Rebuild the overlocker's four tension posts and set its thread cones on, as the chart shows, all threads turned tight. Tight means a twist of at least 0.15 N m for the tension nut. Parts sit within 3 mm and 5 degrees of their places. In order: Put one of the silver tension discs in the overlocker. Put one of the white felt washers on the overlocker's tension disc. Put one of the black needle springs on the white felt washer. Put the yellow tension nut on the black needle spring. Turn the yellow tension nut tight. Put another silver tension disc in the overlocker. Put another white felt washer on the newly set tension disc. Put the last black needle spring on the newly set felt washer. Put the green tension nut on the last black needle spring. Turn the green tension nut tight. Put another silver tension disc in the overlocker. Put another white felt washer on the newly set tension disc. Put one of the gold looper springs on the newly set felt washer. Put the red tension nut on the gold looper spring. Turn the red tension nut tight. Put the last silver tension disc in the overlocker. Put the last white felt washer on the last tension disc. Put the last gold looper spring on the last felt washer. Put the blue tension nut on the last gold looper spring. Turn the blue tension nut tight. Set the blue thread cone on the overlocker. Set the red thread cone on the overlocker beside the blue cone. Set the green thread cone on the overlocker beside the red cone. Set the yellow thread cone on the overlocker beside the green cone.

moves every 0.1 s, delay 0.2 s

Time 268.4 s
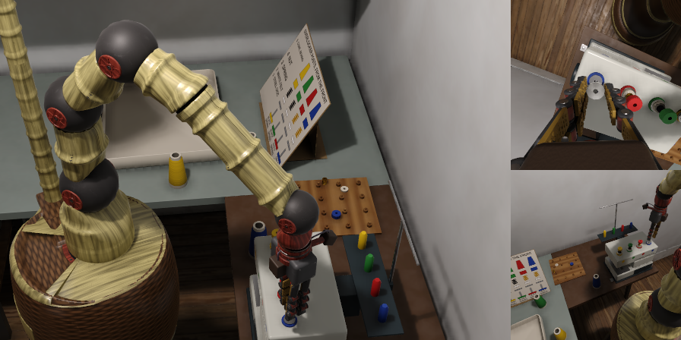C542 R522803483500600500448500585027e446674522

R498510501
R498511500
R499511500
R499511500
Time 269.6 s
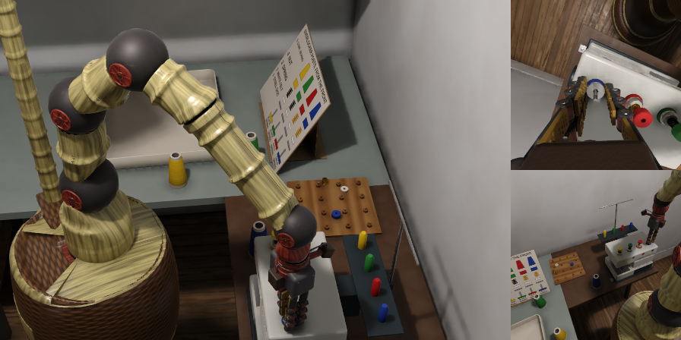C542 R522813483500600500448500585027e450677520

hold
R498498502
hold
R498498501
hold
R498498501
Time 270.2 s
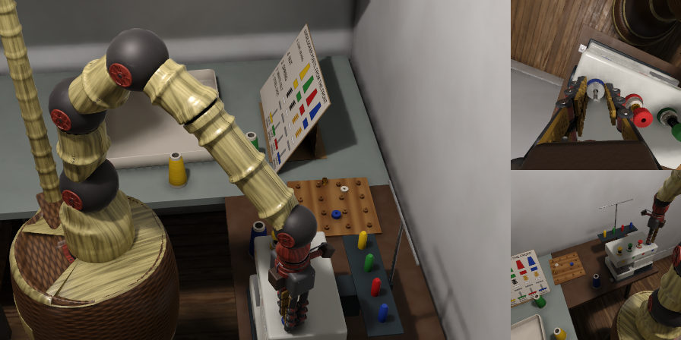C542 R521813483500600500448500585027e450677520

hold
R498498501500500500510
hold
hold
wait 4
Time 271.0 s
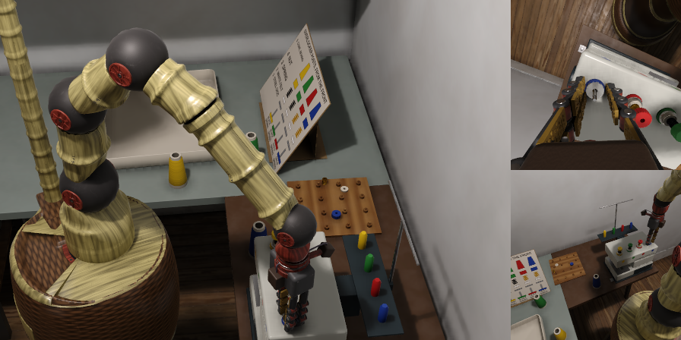C542 R521813483500600500448500585036e450677520

hold
hold
R499484500
R499469502
R501455508500498499500
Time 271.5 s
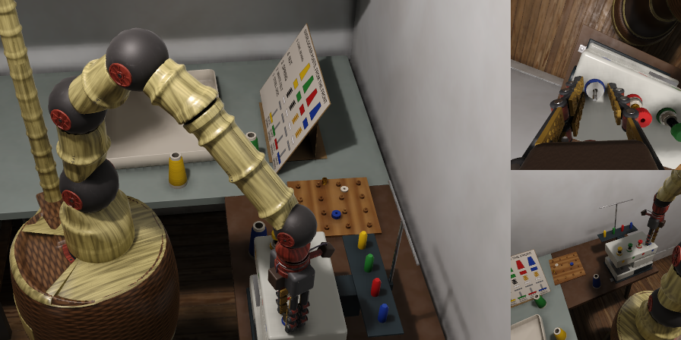C542 R521813483500600500448500585037e450677520

R503455517500496500491
R510469533500492500500
R515488548500489501500
R517500557501487501500
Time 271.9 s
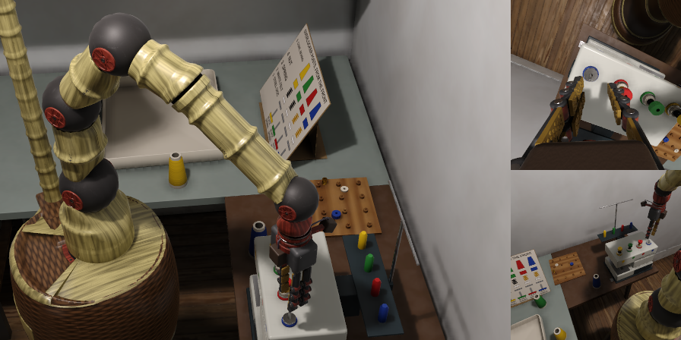C542 R522796487501600499445501583037e443672525

R518500559501487500500
R516500558501487499500
R516501557501487499500
R516504557502487500500
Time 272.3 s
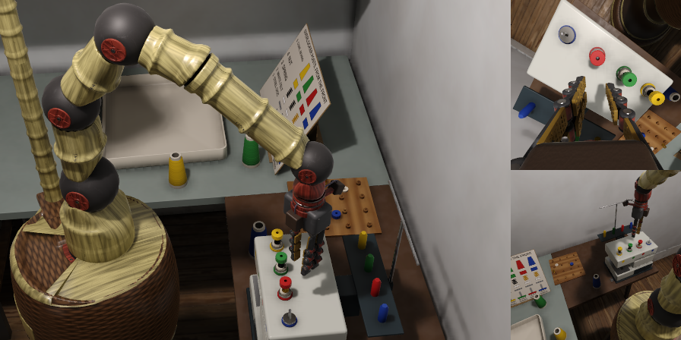C542 R530795510499600499431500572028e443671532

R517507557502487500500
R517510557501487499500
R516512557501487499500
R516512557501487500500
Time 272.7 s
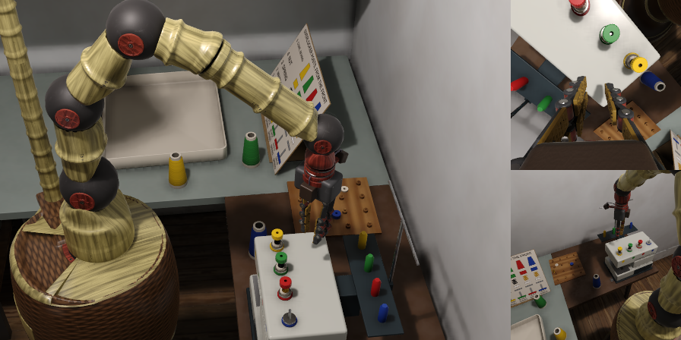C542 R536797530499600499420500560028e448673538

R517513556501487500500
R517514556501487499500
R516515556501487499500
R516515556502487499500
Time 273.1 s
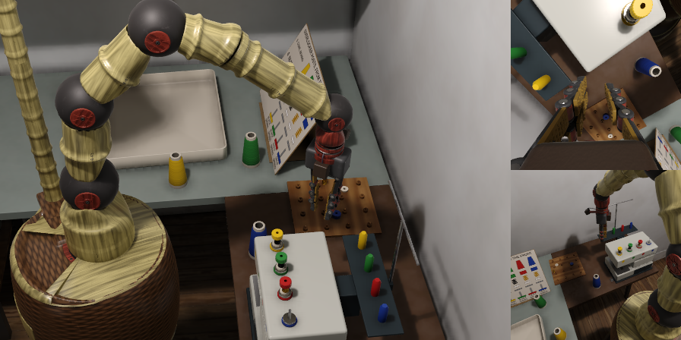C542 R544803556499600499410500543028e456676545

R517516555502487500500
R517517554501487500500
R517517554501487499500
R517517555501487499500
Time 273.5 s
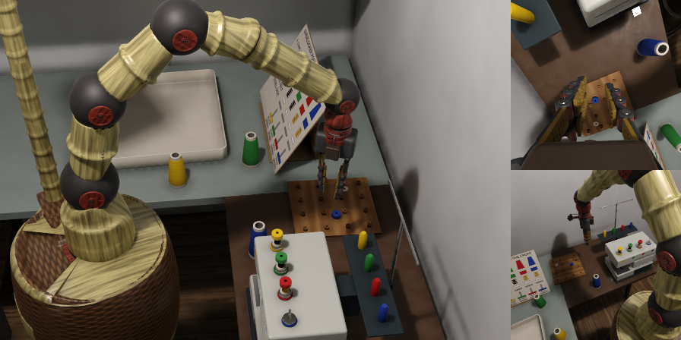C542 R550809576499600499404500528028e465682554

R517516555501487499500
R517517555501487499500
R517517554501487499500
R517518554502487499500
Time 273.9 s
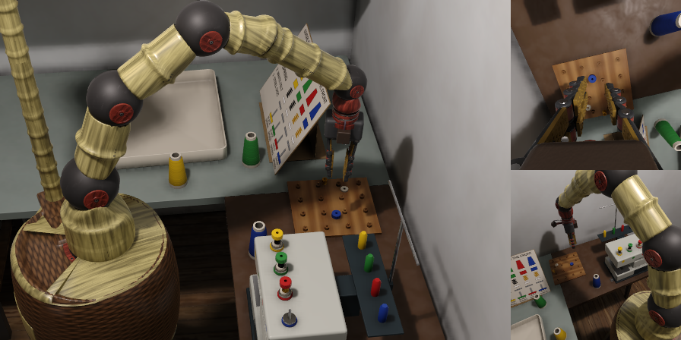C542 R558816601500600499400500507028e475690566

R517517554502487500500
R517519553501487500500
R516523550501488499500
R511537534501492499500
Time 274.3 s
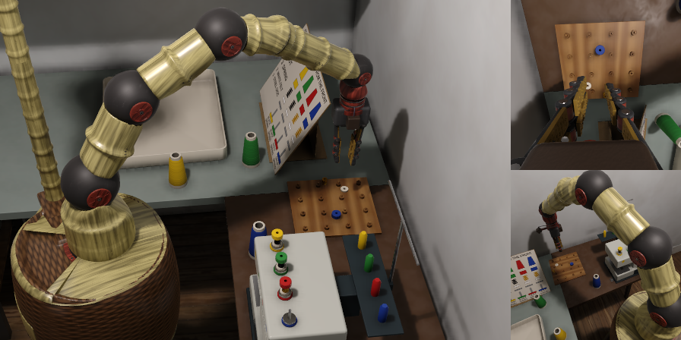C542 R565824623499600499401499489028e483701578

R505550515501496499500
R501558502
R500557498
R499549498
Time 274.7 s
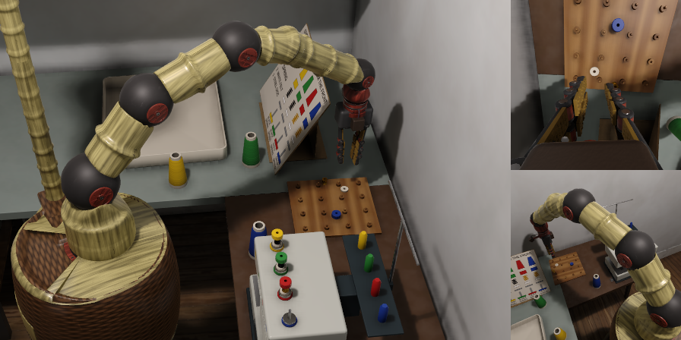C542 R569840636499600499402499479028e490716589

R499538498
R500520498
hold
R500498498
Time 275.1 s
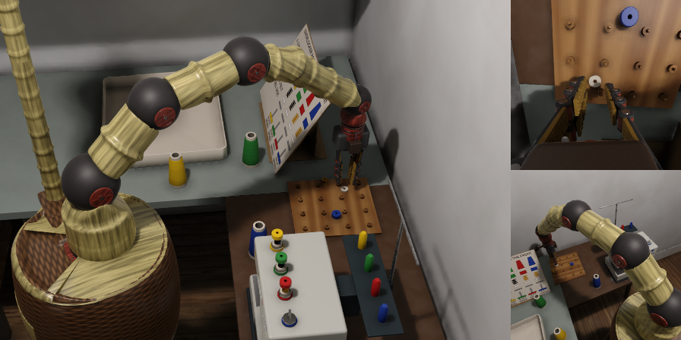C542 R569859636500600499402499479028e495727591

hold
hold
hold
hold
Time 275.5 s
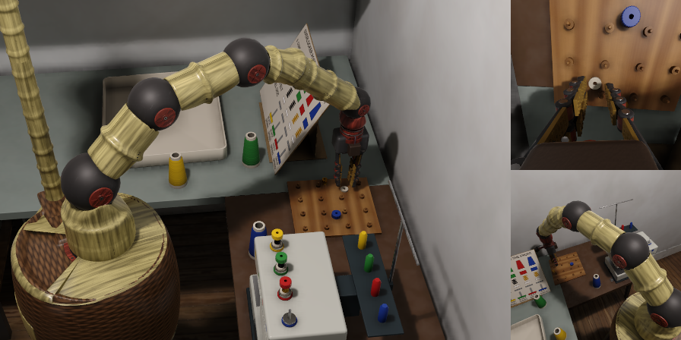C542 R569859636500600500402500479028e495728592

R500498497
hold
hold
R500499499
hold
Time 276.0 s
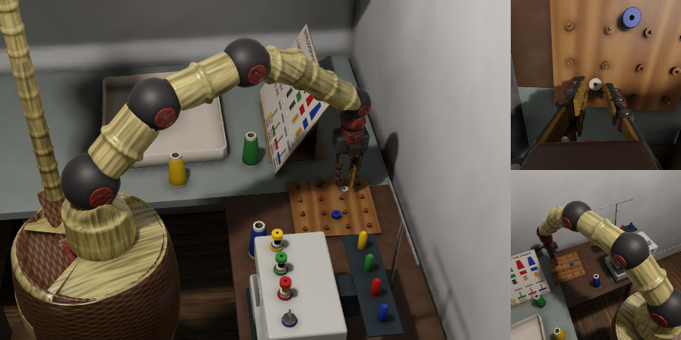C542 R569859635500600500402500479028e495728591

hold
R499503498
R499509498
R499513498
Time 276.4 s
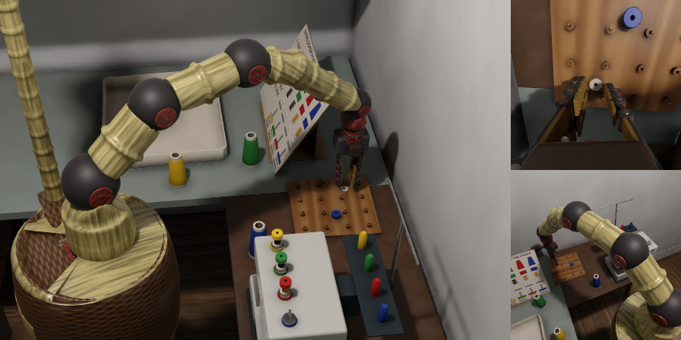C542 R569860635500600500402500479028e495729591

R500512499
R500508499
R500504499
hold
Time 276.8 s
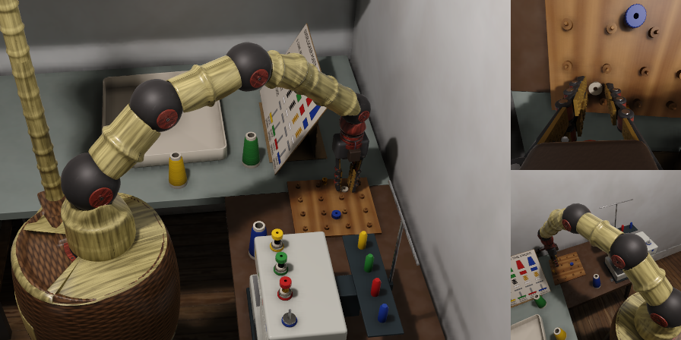C542 R569865635500600500402500479028e496732592

hold
R499500499500500500492
hold
hold
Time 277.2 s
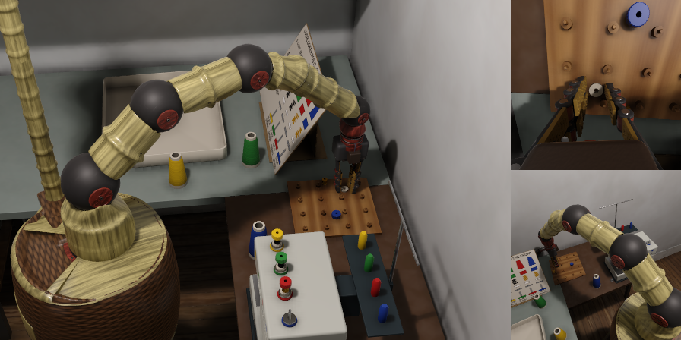C542 R569866635500600500402500479028e497733592

hold
hold
hold
hold
hold
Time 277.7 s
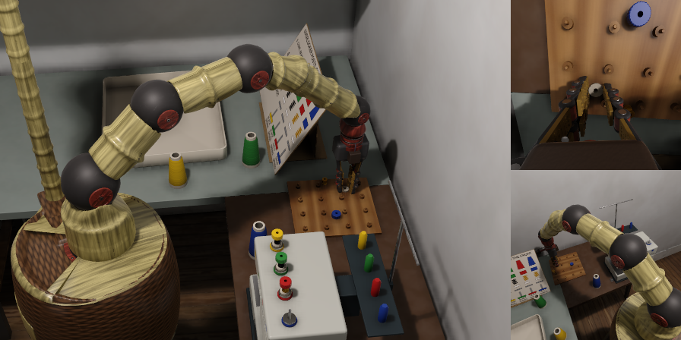C542 R570866635501600500402501479022e497733592

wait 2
R498484498
R498467498
R500448499
R499442499
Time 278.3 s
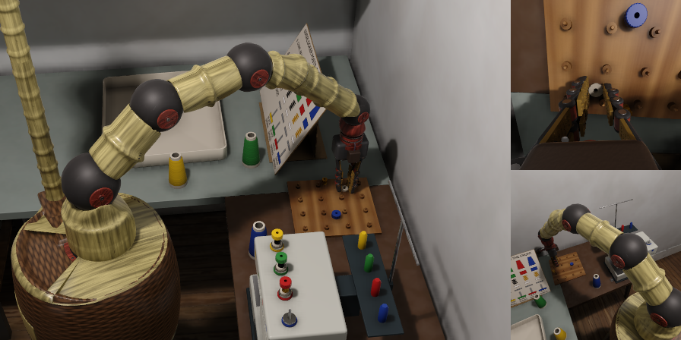C542 R569863635500600500402500479022e496732592

R500438499
R499439497500499501500
R492446488500497501500
R483455476500495501500
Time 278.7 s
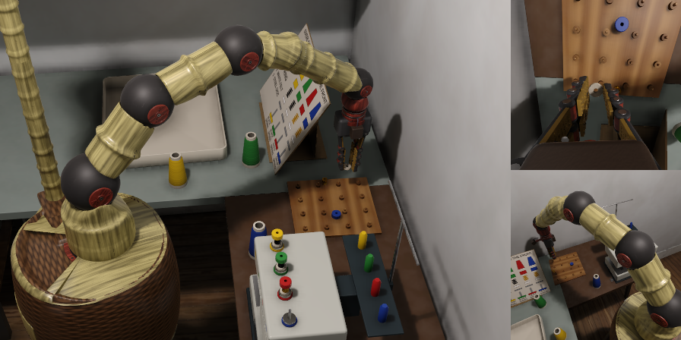C542 R569843635501600500402501479022e491718589

R473466464500492500500
R468475456500490500500
R466481451500490501500
R468482451500490501500
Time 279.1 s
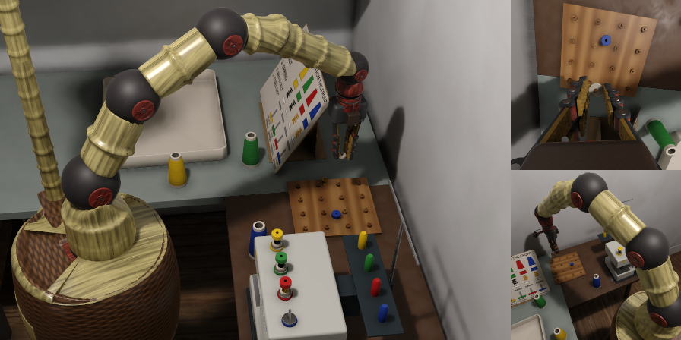C542 R563825627501600500404501473022e483703581

R471481449499489501500
R474480448499489501500
R476480447499490501500
R478481446500490501500
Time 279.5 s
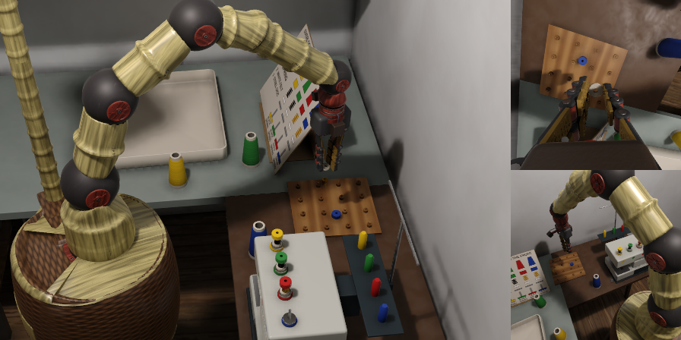C542 R549817605501600500410501457022e471689570

R480481445500489500500
R483481444499489500500
R484480444499489501500
R486480444499490501500
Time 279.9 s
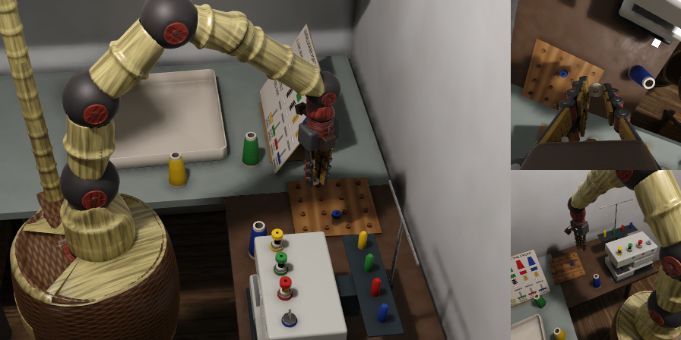C542 R540810584501600501417502444022e460680558

R487481443499490501500
R487481443499489500500
R487482443499489500500
R488482443499489500500
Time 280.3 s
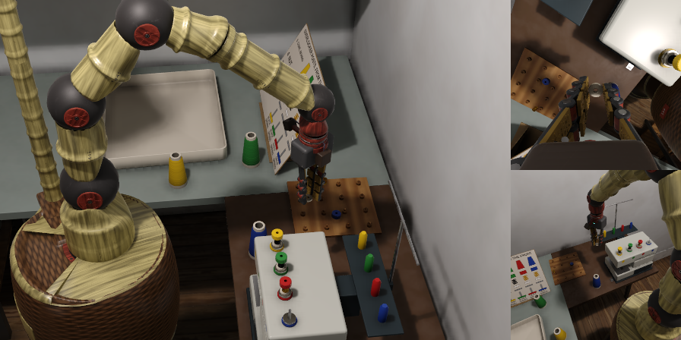C542 R535802561500600501426501433022e450674548

R488486442499490501500
R490489441499490500500
R490494440499489500500
R490497440499489500500
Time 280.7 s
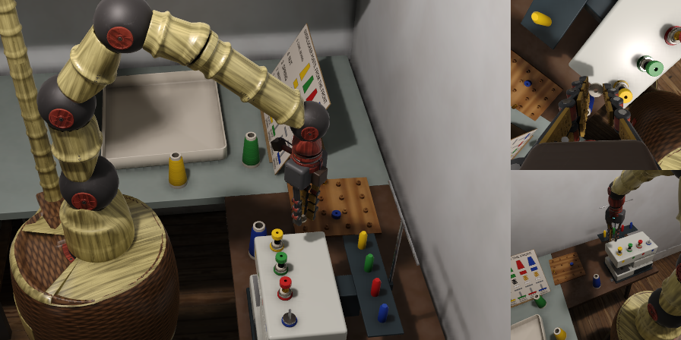C542 R530796538500600501437501423022e442671541

R490499440499489500500
R491499440499490500500
R492498440499490500500
R492498440499489500500
